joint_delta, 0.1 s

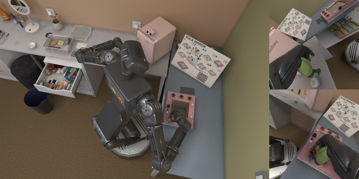R joints -37 53 13 129 81 -59 -30, 236 -244 73, -18 20 -96, 65 76 3, 17, tips 15 24 124, 15 67 126, 6 44 65, -10 42 58, -21 41 53. L joints -52 49 43 136 79 -64 -28, 253 339 138, 0 0 -100, -78 63 0, 37, tips 15 -12 124, 15 -82 125, 6 -44 74, -9 -41 66, -21 -39 60. Torso joints 443. Base. Camera -281 -530 1441, 27 41 -87, 84 -55 0

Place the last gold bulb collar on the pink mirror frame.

R499498497498498502497485t500506499i501493499m500500500r500500500l500500500 Lt500500500m500500500r500500500l500500500 B500500500
